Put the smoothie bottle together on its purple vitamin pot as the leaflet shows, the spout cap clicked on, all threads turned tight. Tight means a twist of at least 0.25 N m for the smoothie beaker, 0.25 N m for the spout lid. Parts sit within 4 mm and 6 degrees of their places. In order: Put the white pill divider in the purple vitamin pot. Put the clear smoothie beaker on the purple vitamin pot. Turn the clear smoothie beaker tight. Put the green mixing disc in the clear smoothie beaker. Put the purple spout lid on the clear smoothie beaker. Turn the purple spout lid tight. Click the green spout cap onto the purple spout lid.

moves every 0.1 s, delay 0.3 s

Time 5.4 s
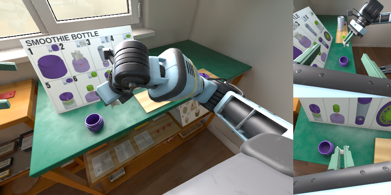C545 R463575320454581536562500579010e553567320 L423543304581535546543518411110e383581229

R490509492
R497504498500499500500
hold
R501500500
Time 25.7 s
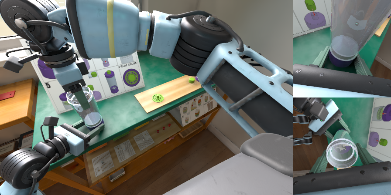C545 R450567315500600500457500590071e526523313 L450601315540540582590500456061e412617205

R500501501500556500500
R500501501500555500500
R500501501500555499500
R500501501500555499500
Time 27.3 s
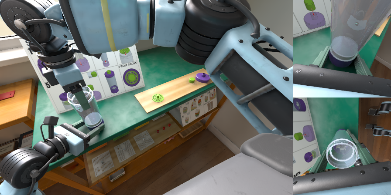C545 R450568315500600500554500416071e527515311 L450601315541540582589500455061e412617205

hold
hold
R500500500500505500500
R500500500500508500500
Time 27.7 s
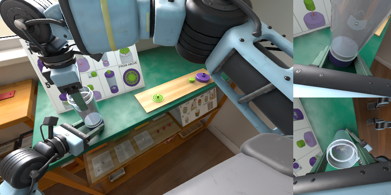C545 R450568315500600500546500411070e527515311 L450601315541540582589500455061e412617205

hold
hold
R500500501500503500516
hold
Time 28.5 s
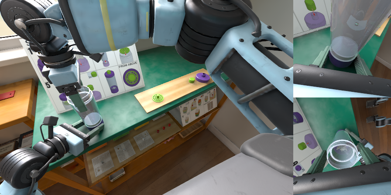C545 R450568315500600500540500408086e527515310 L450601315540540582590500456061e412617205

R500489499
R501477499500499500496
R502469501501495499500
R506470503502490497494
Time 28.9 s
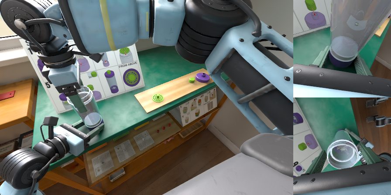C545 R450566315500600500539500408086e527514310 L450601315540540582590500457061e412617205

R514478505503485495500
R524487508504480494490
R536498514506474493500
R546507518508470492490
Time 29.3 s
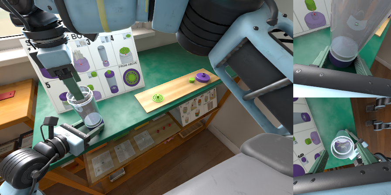C545 R453554316504600503552500414076e527508308 L450601315540540582590500456061e412617205

R552514521510469492500e547496515
R554518521510470493492e553498514
R553521521510471495500
R551523521510472496497
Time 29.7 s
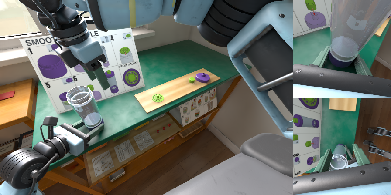C545 R471556323511598517582501443056e542506313 L450601315540540582590500456061e412617205

R549524521510472497500
R548526521511472498500
R546528522511471499500e565521498
R543530522511471500500e565524492
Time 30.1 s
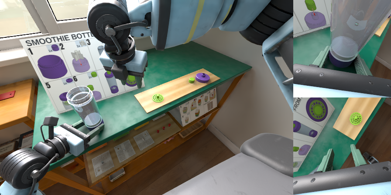C545 R493566332505593536599501483045e567510318 L450601315540540582590500456061e412617205

R536530521511473501500e561526488
R527530519510475502500
R516527516507480502500
R508521512505486502500
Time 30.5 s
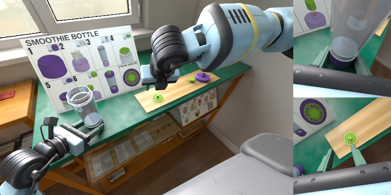C545 R511578341487586549597500525045e595520316 L450601315540540582590500456061e412617205

R502511507503493501500
R500504502
hold
hold
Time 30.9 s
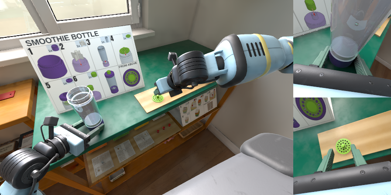C545 R515588347474582551589500546045e606529312 L450601315540540582590500456061e412617205

R497511506500500500490
R494522511500500500483
R494527512
R495523510e490507506
R497513506
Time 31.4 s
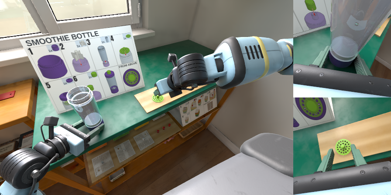C545 R515591348474582551589500546033e604531314 L450602315540540582590500457061e412617205

hold
R500500500
hold
R500500500500500500472
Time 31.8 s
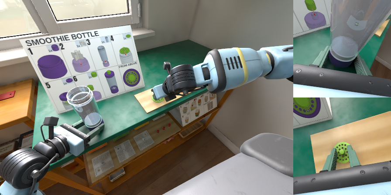C545 R513598352474582551589500546028e601533315 L450602315540540582590500456061e412617205

hold
hold
hold
hold
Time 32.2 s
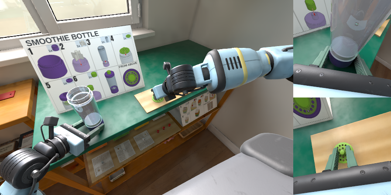C545 R513598352474582551589500546011e601533315 L450602315540540582590500456061e412617205

hold
R500489500
R498477499500499500500
R492465495500496500500
R484460489500493500500e497479498
R474458483500491500500e488475501
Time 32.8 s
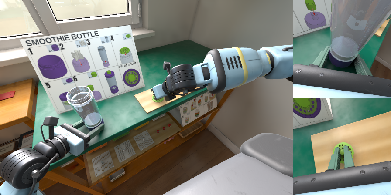C545 R513595352474582551589500546011e602531315 L450601315540540582590500456061e412617205

R467459478500491500500
R462461476500491500500
R461465474499490500500
R459466473500490500500e468476503
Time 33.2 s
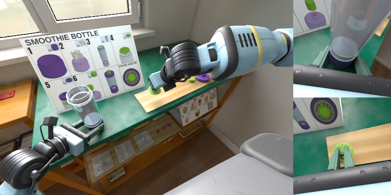C545 R504578346468582548583500555011e597522315 L450601315540540582590500456061e412617205

R458467473500491500500e466476502
R457469472500491500500e464479501
R457472472500490500500e463481499
R456474471500490501500e462484498
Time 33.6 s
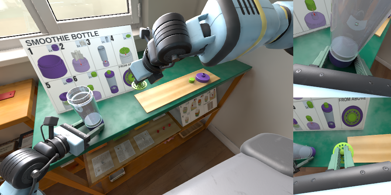C545 R487563335462582543575500566011e583512316 L450601315540540582590500457061e412617205

R456477470500490501500e461486497
R459485472500490500500e463489496
R464493476500491500500
R472502482500493501500
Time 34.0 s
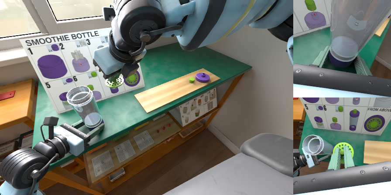C545 R469551323456582537565500576011e567505316 L450601315540540582590500456061e412617205

R481507488500495501500
R490507494
R497503498
hold
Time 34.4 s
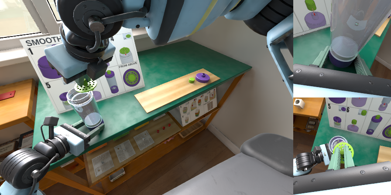C545 R455550313452582532555500583011e555504315 L450602315540540582590500456061e412617205

hold
R493503505
R486506509
R486508509
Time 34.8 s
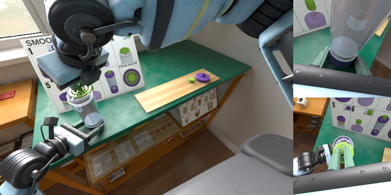C545 R453551312451582531554500584011e555504315 L450602315540540582590500456061e412617205

R491508506
R496509503
R499510501
R500512500
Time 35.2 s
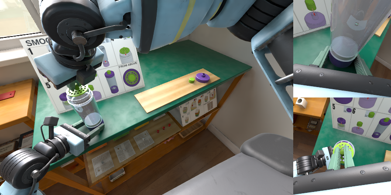C545 R449553315452582531554500584011e550507315 L450602315540540582590500456061e412617205

R500513500
R500514500e499503501
R500513500
R500507500
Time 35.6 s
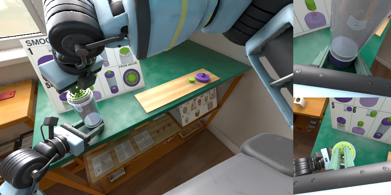C545 R448558316451582531554500584011e550509316 L450602315540540582590500456061e412617205

hold
R501501500
hold
R500501500500500499510
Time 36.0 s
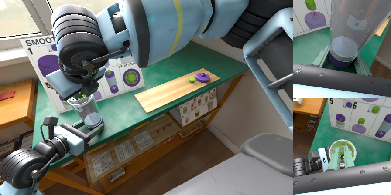C545 R448562316451582531554500584011e549510317 L450601315540540582590500456061e412617205

hold
hold
hold
hold
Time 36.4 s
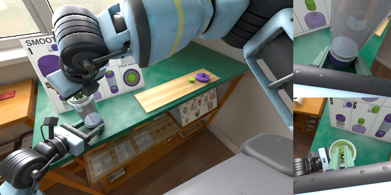C545 R448562316452582531554500584021e549510317 L450601315540540582590500457061e412617205

hold
R502488499
R504478499499500500509
R511476502498500498500
R519482507497499496512
R531491515497499495500
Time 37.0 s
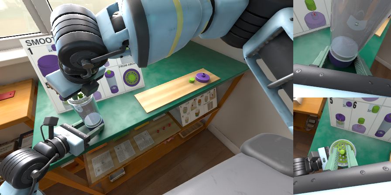C545 R448559315452582531554500584022e550508316 L450601315540540582590500456061e412617205

R541500522497499495510e537503504
R549507527497499495500e544507504
R553510530497499494511
R554513531496499494500
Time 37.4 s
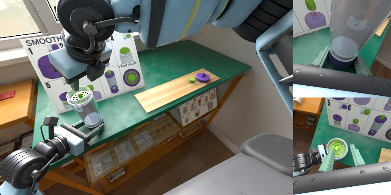C545 R459553320456586527553500585048e561507317 L450601315540540582590500456061e412617205

R554513531496499494510
R555512532496499494500e540514496
R555512532497499494511e539512493
R554512531497499494500e533513493
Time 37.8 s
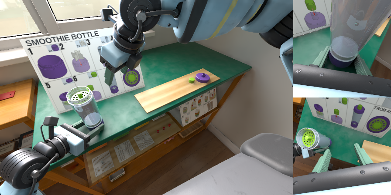C545 R481557333463590522552500585069e581514318 L450601315540540582590500456061e412617205

R554513531497499494510e531513492
R554513531497500494500
R554514531497500494507
R554514531497499494500
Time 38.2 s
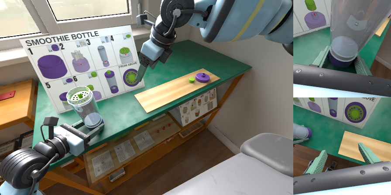C545 R504562346470594517550500586090e596520315 L450601315540540582590500456061e412617205

R554514531497499494500
R554514531497499494500e514507493
R554515531497499494500e510506495
R553514532498500494500e506504497
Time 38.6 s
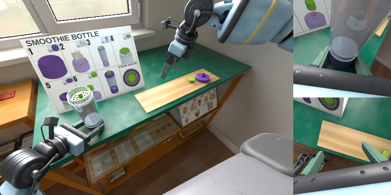C545 R528569360478597512549501587101e605526312 L450602315540540582590500456061e412617205

R553514531498500494500
R554514531497499494500
R554515531497499494500
R549517529498499494500
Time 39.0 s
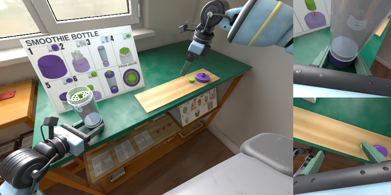C545 R551575373486599507548500587101e608528310 L450602315540541582590500456061e412617205

R543520525498499493500
R530522517498499494500
R516520510499500495500
R506512505500500497500
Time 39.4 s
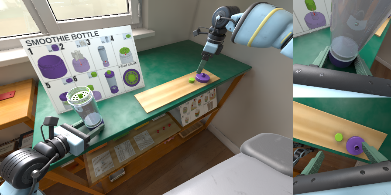C545 R573582385494600502547501588101e604531313 L450602315540540582590500456061e412617205

R501504501500500499500
hold
hold
R500500501
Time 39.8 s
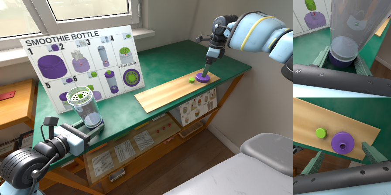C545 R580588389500600500547500589101e602533315 L450602315540540582590500456061e412617205

hold
R500505500500500500495
R500512500
R501519500500500500495
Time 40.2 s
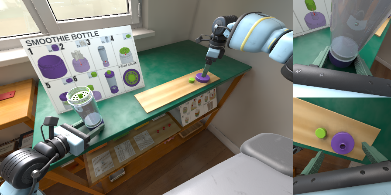C545 R580588389500600500547500588101e602533315 L450602315540540582590500456061e412617205

R501523500
R501522500500500500497
R500518500
R500512501
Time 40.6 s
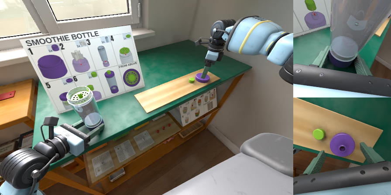C545 R580594389500600500547500589092e602536315 L450602315540540582590500456061e412617205

hold
hold
hold
R500500500500500500460
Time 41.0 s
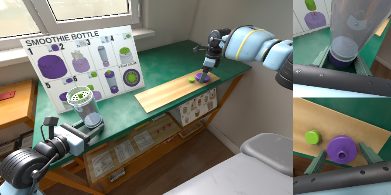C545 R580601389500600500547500589089e601539316 L450602315540540582590500456061e412617205

R500500500500500500460
R500500500500500500460
R500500500500500500460
R500500500500500500490
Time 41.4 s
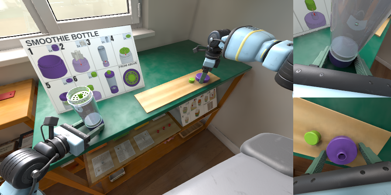C545 R580601389500600500547500589074e601538316 L450602315540540582590500456061e412617205

R500500500500500500490
R500500500500500500490
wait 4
R500490499500497500500
R498479498500493500500
R491471494500484500500e503485498
R482471489500475500500e504484495
R469472481500468500500
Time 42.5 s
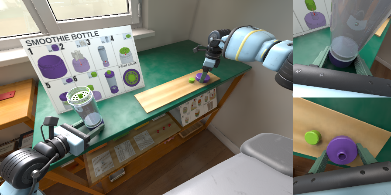C545 R580598389500600500544500590074e602537315 L450602315540540582590500456061e412617205

R458475474500466500500
R451477470500466500500
R447479469500467500500
R446481470500468500500e488487504
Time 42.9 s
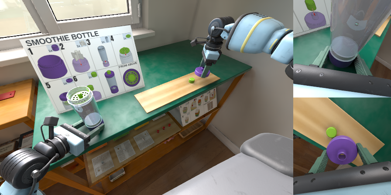C545 R570586383500600500506500600074e604531313 L450602315540540582590500456061e412617205

R446482470499469500500
R446482470499470500500
R446481471500470500500
R447482471500470500500
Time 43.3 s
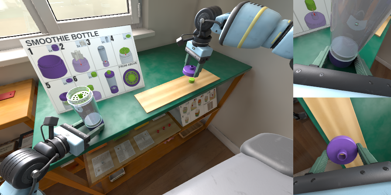C545 R548577370500600501459500591074e600526314 L450601315540540582590500457061e412617205

R446483471500470500500
R446484471500471500500e467487507
R446483471500471500500e463486506
R446483470500471500500e460488505
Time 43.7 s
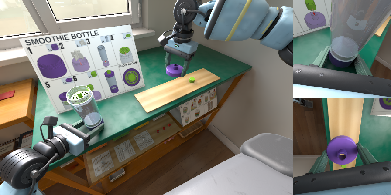C545 R525569357500600500423500564074e589522318 L450601315540540582590500456061e412617205

R447485470500471500500e459490503
R446484471500470501500e455490501
R446485472500470501500e452492499
R445485471500470500500e449494496
